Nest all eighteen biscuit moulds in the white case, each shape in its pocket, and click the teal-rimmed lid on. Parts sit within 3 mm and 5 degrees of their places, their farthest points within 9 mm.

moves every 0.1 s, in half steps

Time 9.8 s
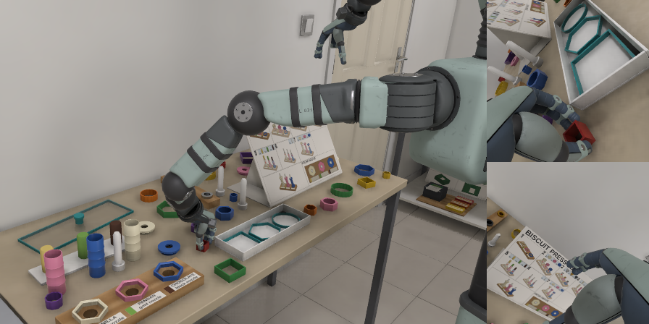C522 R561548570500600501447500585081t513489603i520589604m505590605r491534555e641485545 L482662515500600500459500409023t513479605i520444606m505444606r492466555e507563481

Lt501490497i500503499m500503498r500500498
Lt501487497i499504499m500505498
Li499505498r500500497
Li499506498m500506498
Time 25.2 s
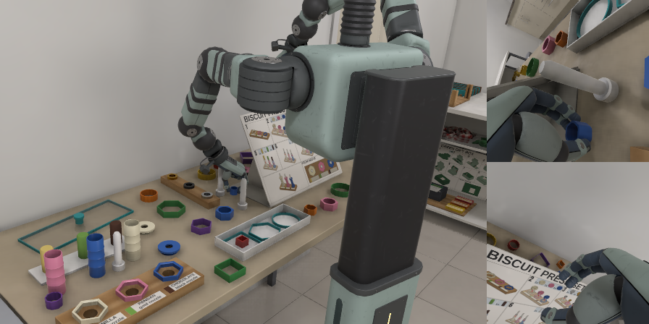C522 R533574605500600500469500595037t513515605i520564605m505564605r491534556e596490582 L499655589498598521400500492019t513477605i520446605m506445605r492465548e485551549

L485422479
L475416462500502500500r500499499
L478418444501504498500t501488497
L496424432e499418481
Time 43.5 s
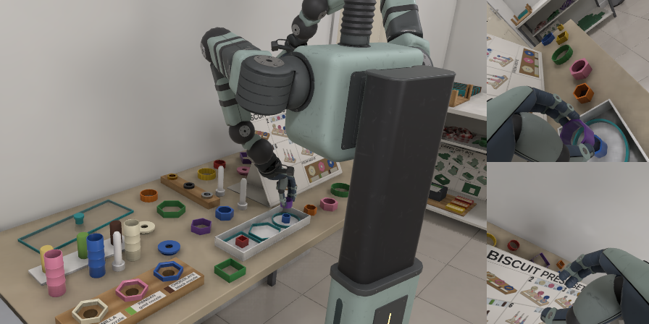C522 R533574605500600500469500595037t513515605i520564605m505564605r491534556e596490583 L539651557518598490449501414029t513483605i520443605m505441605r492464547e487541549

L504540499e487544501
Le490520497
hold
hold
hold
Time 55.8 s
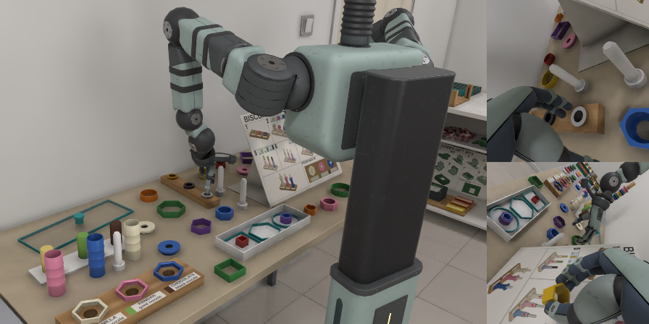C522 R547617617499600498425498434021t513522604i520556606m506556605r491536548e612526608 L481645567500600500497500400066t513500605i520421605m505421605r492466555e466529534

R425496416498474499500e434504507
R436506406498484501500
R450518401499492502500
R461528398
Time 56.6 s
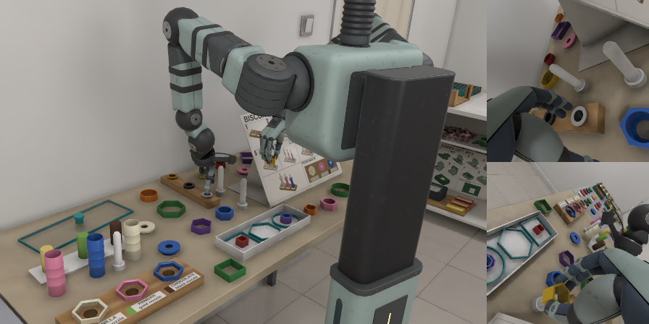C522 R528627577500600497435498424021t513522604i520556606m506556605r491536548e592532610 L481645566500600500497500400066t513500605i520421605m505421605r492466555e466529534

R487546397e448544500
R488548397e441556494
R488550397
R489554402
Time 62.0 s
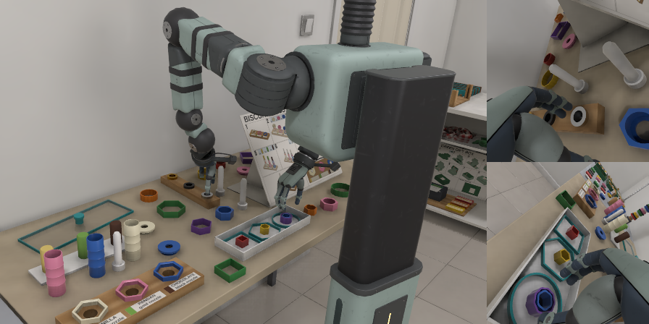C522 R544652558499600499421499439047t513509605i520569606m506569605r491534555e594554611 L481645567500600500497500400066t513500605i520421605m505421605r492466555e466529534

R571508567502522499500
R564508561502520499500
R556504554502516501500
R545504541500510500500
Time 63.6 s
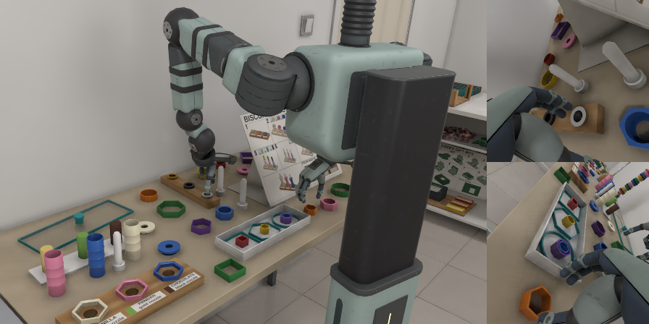C522 R560654573500600500413500451047t513509605i520569606m506569605r491534555e617551611 L481645566500600500497500400066t513500605i520421605m505421605r492466555e466529534

R507514498t500501500
R511530499
R509538498
R502534499
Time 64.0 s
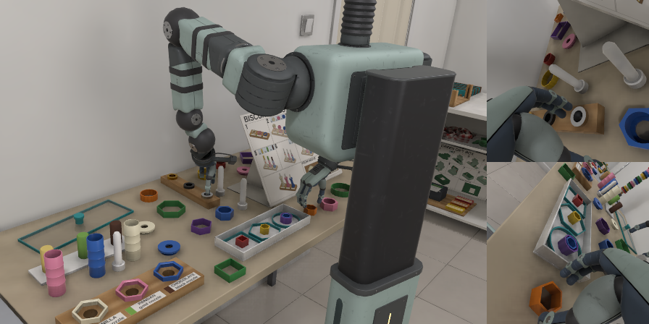C522 R561658574500600500413500451047t513510605i520569606m506569605r491534555e616555611 L481645566500600500497500400066t513500605i520421605m505421605r492466555e466529534

R499524498
R499514498
R501508498
R501502498
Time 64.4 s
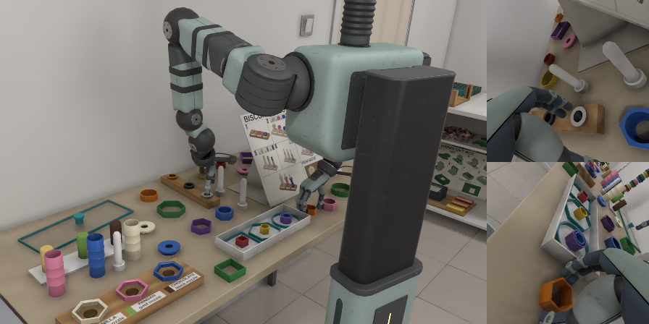C522 R561663574500600500413500451046t513510605i520569606m506569605r491534555e615558611 L481645566500600500497500400066t513500605i520421605m505421605r492466555e466529534

hold
hold
Rt500503500i500497500m500496500
Rt500505500i500495500m500495500
Rm500495500
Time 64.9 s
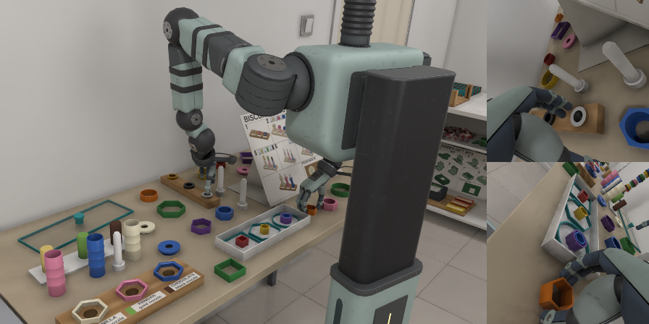C522 R561663573500600500413500451040t513513605i520565606m506565605r491534555e615558611 L481645566500600500497500400066t513500605i520421605m505421605r492466555e466529534

Rt500505500i500495500m500495500
Rt500504500i500494500m500495500
Rt500504500i500494500m500495500
Rt499500500i500494500m500499500
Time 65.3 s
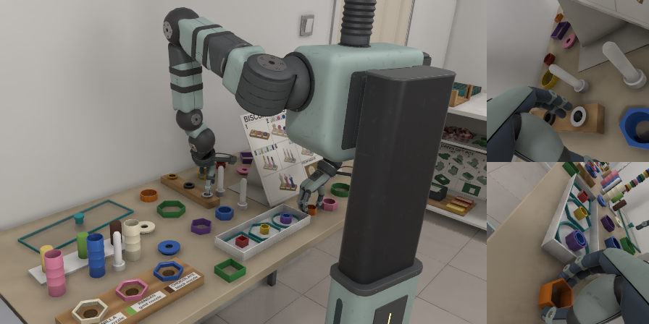C522 R561663573500600500413500451033t513516605i520561606m506561606r491534555e615558611 L481645566500600500497500400066t513500605i520421605m505421605r492466555e466529534

Rt500504499i500498499m499499499
Rt501509498i499497499m499497499r500500498
Rt502514497i499496498m500495498
Ri499495499r500500497
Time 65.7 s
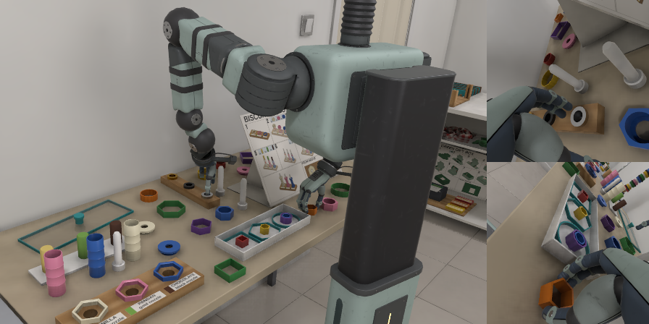C522 R561663573500600500413500451031t513517604i520560605m505560605r491534554e615558611 L481645566500600500497500400066t513500605i520421605m505421605r492466555e466529534

Rt501512498i499493499m500494499
Rr500500498
Rr500500498
hold
R501494498r500500498
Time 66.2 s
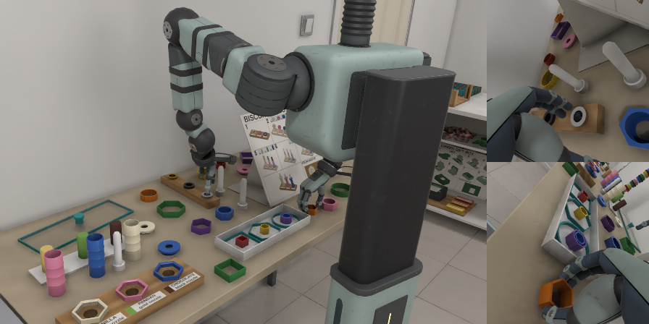C522 R561663573500600500413500451031t513517604i520560606m505560605r491534551e615558611 L481645566500600500497500400066t513500605i520421605m505421605r492466555e466529534

R501486498
R501476498t500512498r500501498e511486499
R501464498e516472500
R492456490501498498500e506470502
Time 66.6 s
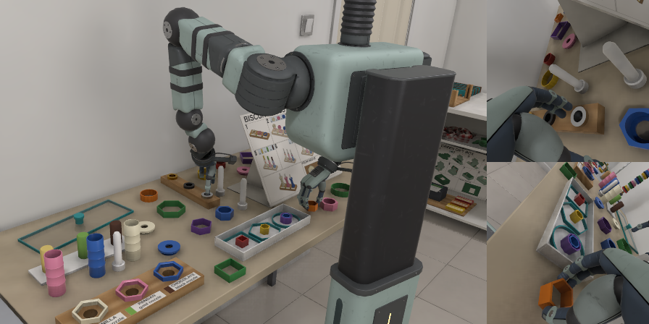C522 R561659573500600500413500451031t513517604i520560606m505560606r491535549e617555611 L481645567500600500497500400066t513500605i520421605m505421605r492466555e466529534

R476458475501494498500i500494499r500501498
R454466454500490500500
R436476439499484502500
R426486428500480500500
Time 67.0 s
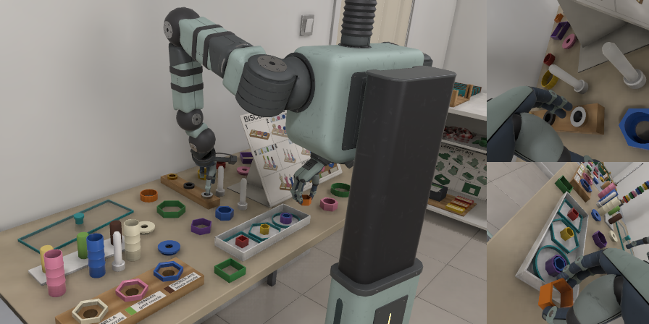C522 R553652566500600500416500445031t512517604i520560606m505560606r491536547e608552612 L481645566500600500497500400066t513500605i520421605m505421605r492466555e466529534

R423492425500478500500
R425496426499478502500
R427498426499478502500e398522479
R428502431499482502500
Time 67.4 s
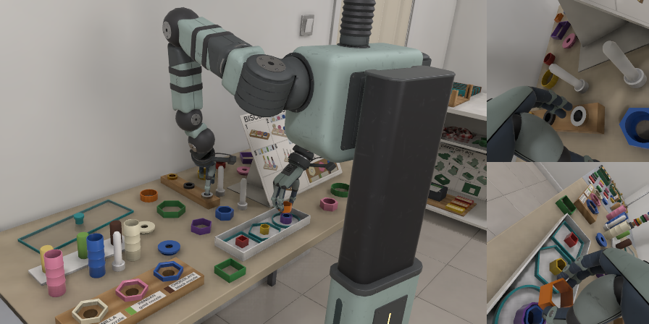C522 R537651551499600500426499432031t512517604i520560606m505560606r491536547e585555610 L481645566500600500497500400066t513500605i520421605m505421605r492466555e466529534

R434508437498484501500
R450514449498488501500
R466520466500492500500
R484518483
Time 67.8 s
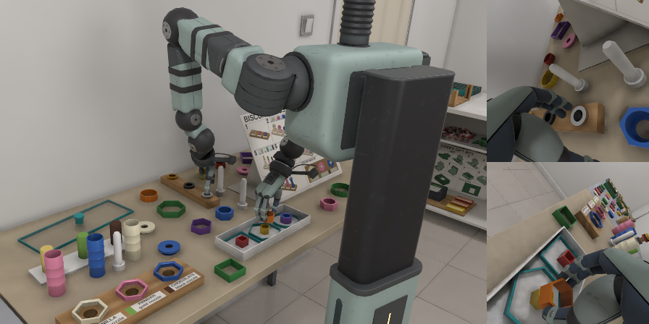C522 R525654540499600499433499426031t512517604i520560606m505560606r491536547e570559604 L480645566500600500497500400066t513500605i520421605m505421605r492466555e466529534

R496508493
R501500498499500502500
hold
R502500501
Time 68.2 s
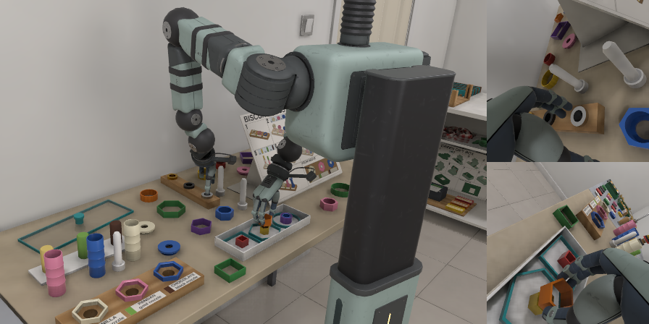C522 R524655539499600499433498426031t512517604i520560606m505560606r491536547e569560603 L481645566500600500497500400066t513500605i520421605m505421605r492466555e466529534

hold
R504504499501504502500
R504506499
R502508499
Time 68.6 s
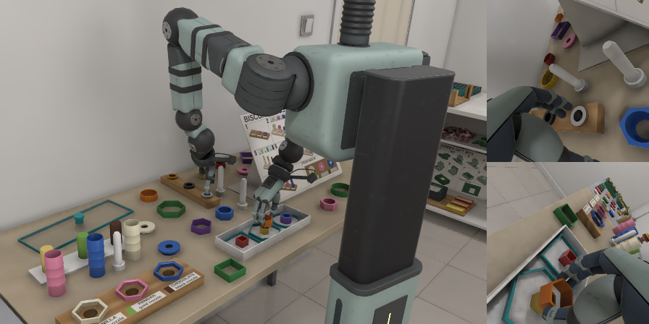C522 R524656539498600499432498427031t512517604i520560606m505560606r491536547e569561603 L481645566500600500497500400066t513500605i520421605m505421605r492466555e466529534

R500512500
R501520498502500501500t502512498m500494498r500501500
R502522499
R502520499
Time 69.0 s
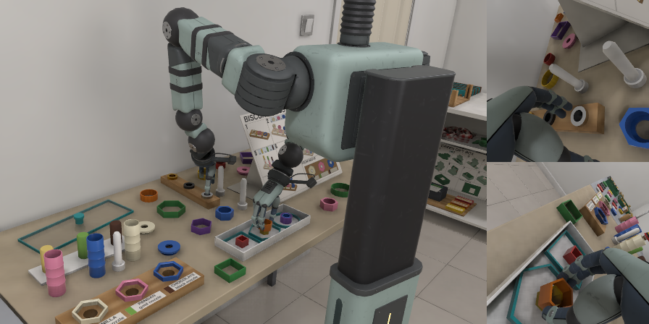C522 R524660539498600500432499427031t513517605i520560606m506560605r491536547e569564602 L481645566500600500497500400066t513500605i520421605m505421605r492466555e466529534

R501514498
R501510498
R502506499
hold
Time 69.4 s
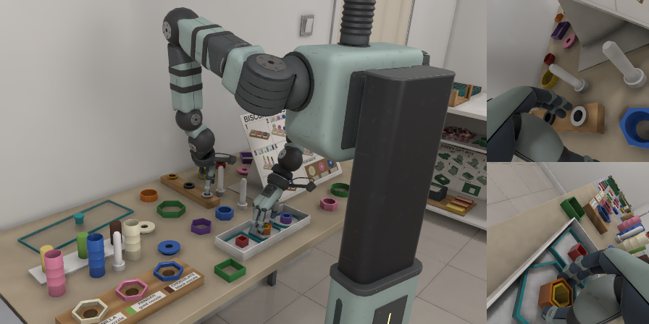C522 R524662539498600500432498427031t513517605i520560606m506560605r491536547e569566602 L481645566500600500497500400066t513500605i520421605m505421605r492466555e466529534

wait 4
R502498501
hold
hold
hold
R502500499t500506499i499497499m500497499
R502502499t500501500i500499500m500499500
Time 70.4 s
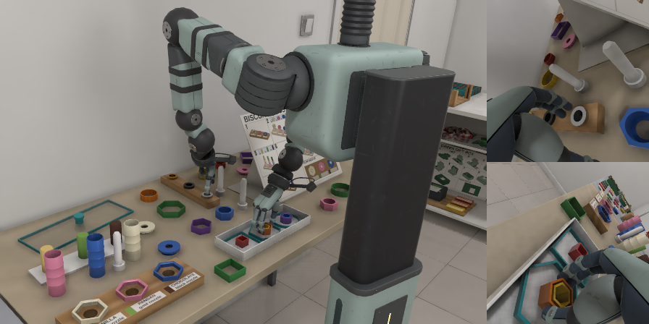C522 R525662539497600500432498427031t513516605i520560606m506560605r491536547e569566602 L481645566500600500497500400066t513500605i520421605m505421605r492466555e466529534

Rt500499500i500501500m500501500
hold
Rt500499500i500501500m500501500
Ri500502500m500502500
Rt500495500i500505500m500505500
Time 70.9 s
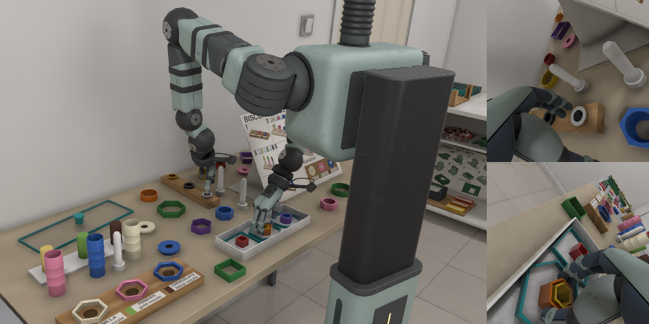C522 R525662539498600500432498427036t513514605i520562606m506562606r491536547e569566602 L481645566500600500497500400066t513500605i520421605m505421605r492466555e466529534

R500498500t500493500i500509500m500508500r500499504
R501490498t500490500i500510500m500510500
R502480499t500493500i500508500m500508500r500499504
R502466499t500497500r500499504
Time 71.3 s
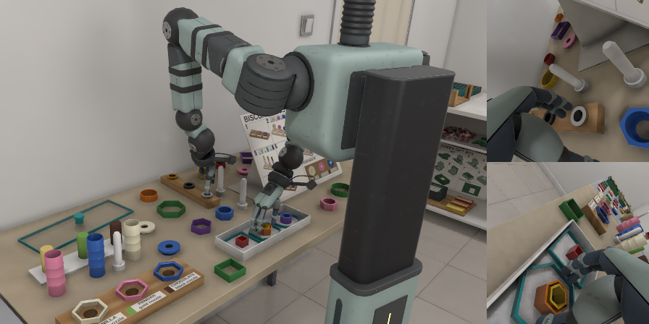C522 R525660539497600500432499427055t513505605i520573606m506572606r491535551e569565602 L481645566500600500497500400066t513500605i520421605m505421605r492466555e466529534

R503458503r500499504e509472511
R511456520500506500500
R521456537500512500500r500499502
R531450554499518498500
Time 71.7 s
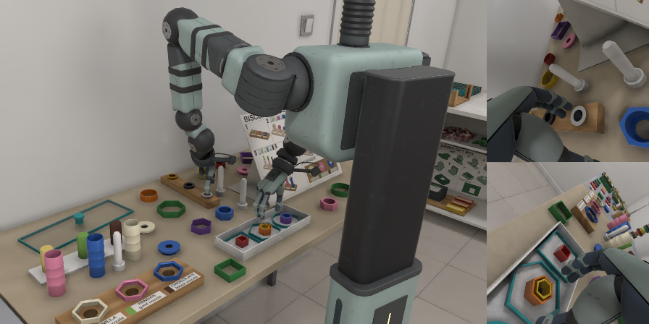C522 R526652543497600500429498430056t513505605i520574606m506573606r491534555e574557606 L481645566500600500497500400066t513500605i520421605m505421605r492466555e466529534

R537444564499524498500
R537440568501528498500
R538440566501530498500
R535442561499526498500
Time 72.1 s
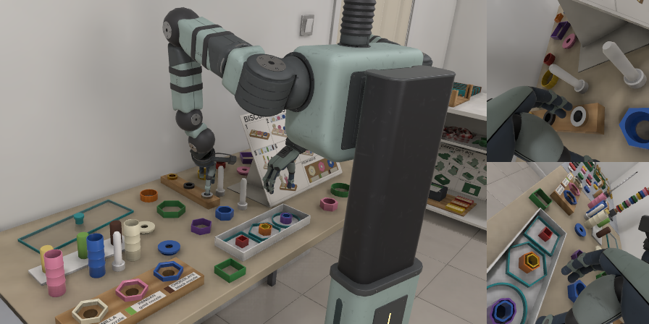C522 R535638559499600500415499447056t513505605i520574606m506574606r492534555e590545611 L481645566500600500497500400066t513500605i520421605m505421605r492466555e466529534

R531450554499522498500
R523460544501516498500e562464500
R518472532500508500500
R510484517500504500500
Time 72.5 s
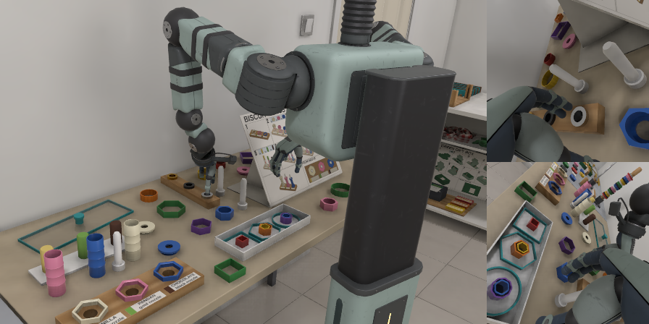C522 R539630568499600500411499455056t513505605i520574606m506574606r492534555e604537611 L481645566500600500497500400066t513500605i520421605m505421605r492466555e466529534

hold
hold
hold
hold
hold
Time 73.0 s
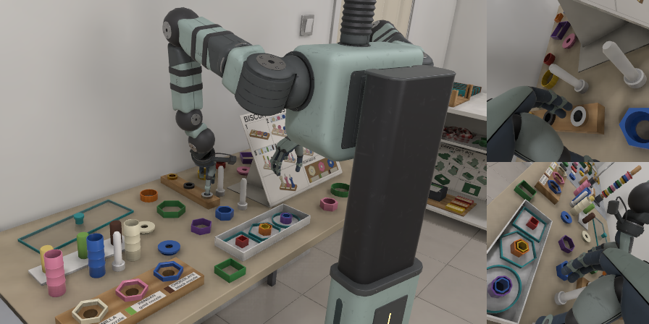C522 R540630568500600500410500456056t513505605i520574606m506574606r492534555e605536611 L481645566500600500497500400066t513500605i520421605m505421605r492466555e466529534

B500498506
B501494516
B502490529
B503486540
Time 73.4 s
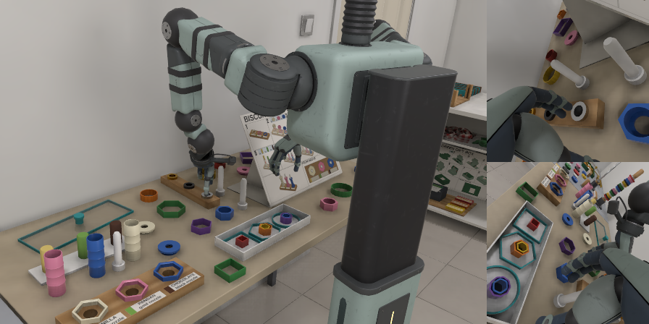C522 R538630568500600500412500452056t513505605i520574606m506574606r492534555e601536614 L479645564500600500501500400066t513500605i520421605m505421605r492466555e466529531

B504482550
B505478558
B505476566
B506474573
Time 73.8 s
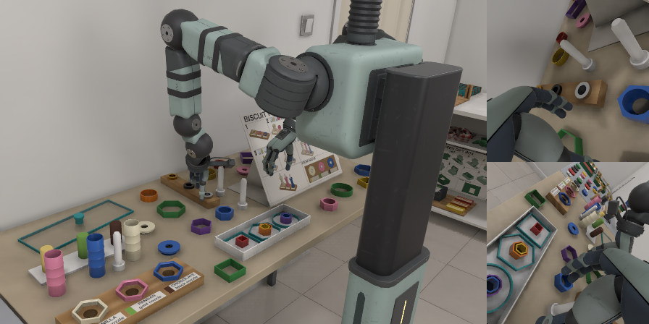C522 R532630569500600500422500438056t513505605i520574606m506574606r492534555e587536625 L475645555500600500518500402066t513500605i520421605m505421605r492466555e468529521

B506473578
B507472580
B507471581
B507471580
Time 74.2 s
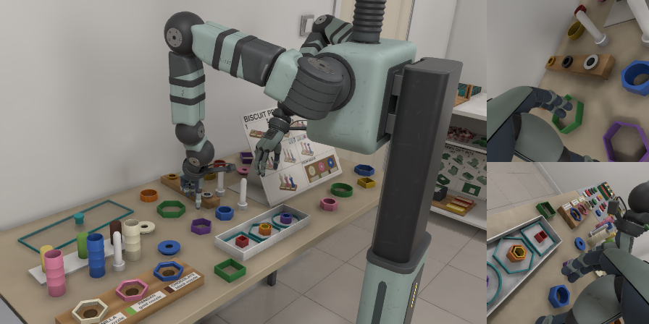C522 R524630568500600500438500422056t513505605i520574606m506574606r492534555e564536635 L472645541500600500540500408066t513500605i520421605m505421605r492466555e472529506

B506472578
B506474573
B505477567
B505479559
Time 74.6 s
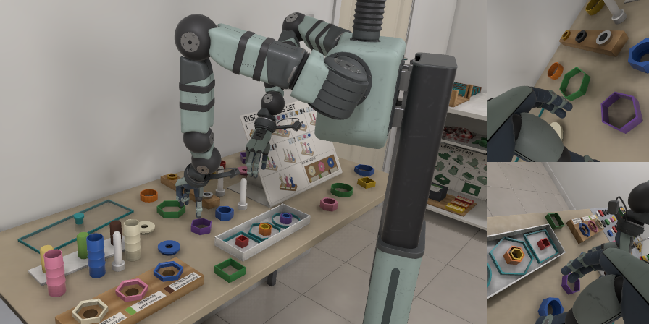C522 R517630565500600500456500410056t513505605i520574606m506574606r492534555e542536639 L472645528500600500559500419066t513500605i520421605m505421605r492466555e480529493

B504482551
B503485540
B502490529
B501494517
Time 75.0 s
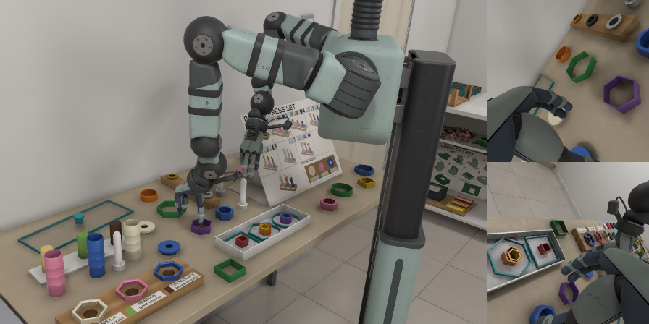C522 R513630563500600500467500406056t513505605i520574606m506574606r492534555e529536640 L472645521500600500568500426066t513500605i520421605m505421605r492466555e485529487

hold
hold
hold
hold
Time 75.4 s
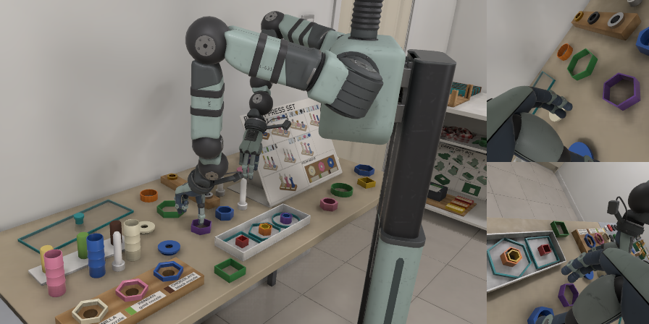C522 R513630563500600500469500405056t513505605i520574606m506574606r492534555e528536639 L473645520500600500569500428066t513500605i520421605m505421605r492466555e485529487

hold
R486484515t500499500m500501500
R467466528
R449450544
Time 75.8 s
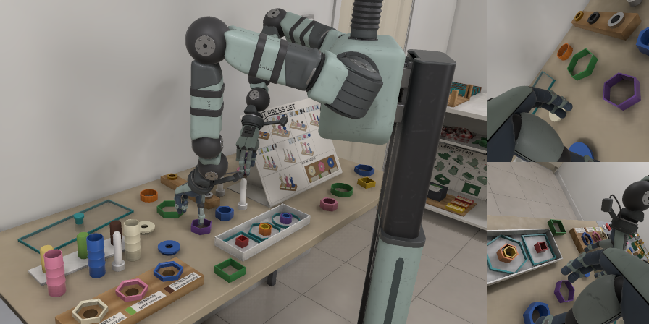C522 R510627565500600499469500405057t513505605i520574606m506574606r492534555e530533641 L473645520500600500569500428066t513500605i520421605m505421605r492466555e485529487

R439446556
R436446570
R439452579
R445462587
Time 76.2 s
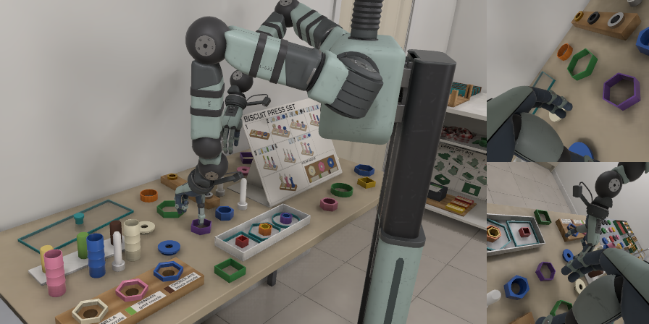C522 R496616579500600499469499405057t513505605i520574606m506574606r492534555e539525645 L473645520500600500569500428066t513500605i520421605m505421605r492466555e485529487

R452472593
R461486599e526504517
R470498604502504501500e526512519
R479510606502510501500
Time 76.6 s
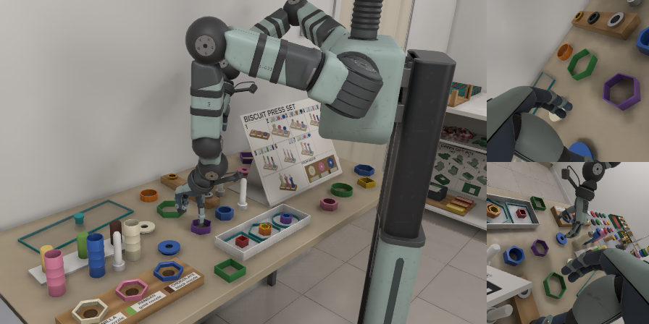C522 R487613600500600499468499405057t513505605i520574606m506574606r492534555e545525649 L473645520500600500569500428066t513500605i520421605m505421605r492466555e485529487

R486518606502516501500
R492528606500522500500
R499534603500524500500
R501538602502526501500
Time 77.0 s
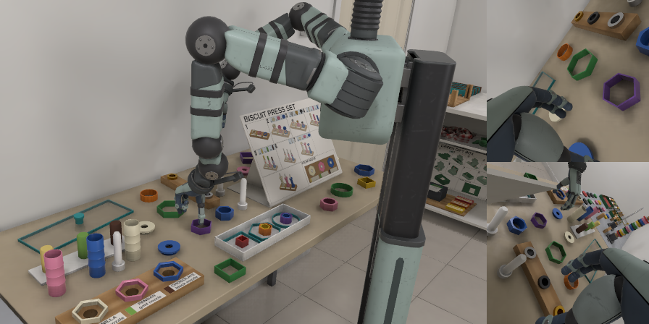C522 R485618620500600499457499410057t513505605i520574606m506574606r492534555e551530653 L473645520500600500569500428066t513500605i520421605m505421605r492466555e486529487

R500542599502528501500
R502552594502530501500
R501560587502530501500
R499570579500528500500
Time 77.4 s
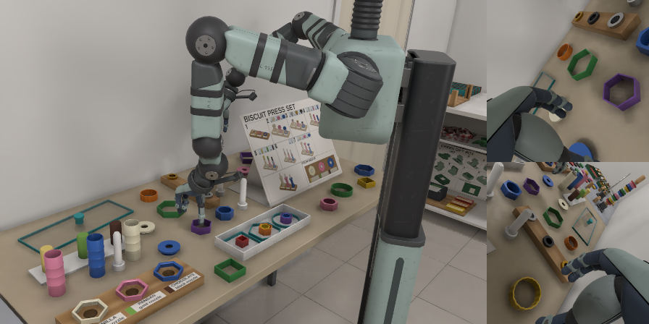C522 R485630643500600500437500422057t513505605i520574606m506574606r492534555e553537656 L473645520500600500569500428066t513500605i520421605m505421605r492466555e486529487

R500578568500526500500
R501586550502522501500
R502584532501516502500
R500568515499512502500
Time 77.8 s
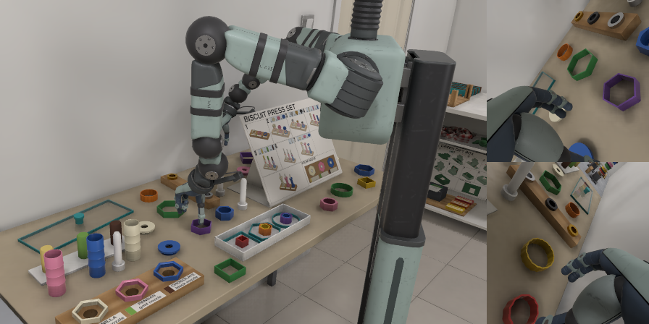C522 R485647655500600500425500433057t513505605i520574606m506574606r492534555e549550655 L473645520500600500569500428066t513500605i520421605m505421605r492466555e485529487

R501548504500508500500
R502524499
hold
hold
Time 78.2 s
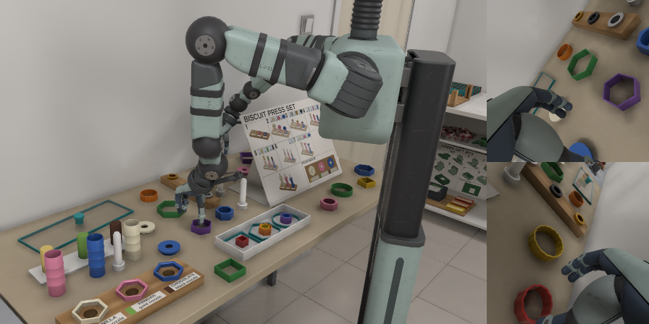C522 R485654656500600500423500436057t513505605i520574606m506574606r492534555e548555654 L473645520500600500569500428066t513500605i520421605m505421605r492466555e485529487

hold
hold
R501496496
hold
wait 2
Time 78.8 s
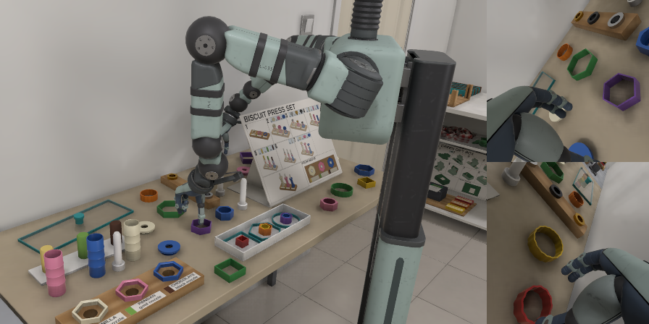C522 R485654656500600500423500436057t513505605i520574606m506574606r492534555e548555654 L473645520500600500569500428066t513500605i520421605m505421605r492466555e485529487

R511512499501502502500i500502500m500499500
R516528500t500505500i499499500m499497500r500500499
R515536500t499500500i500501500m499500500r500500501
R506532500t500501500m500499500r500500501
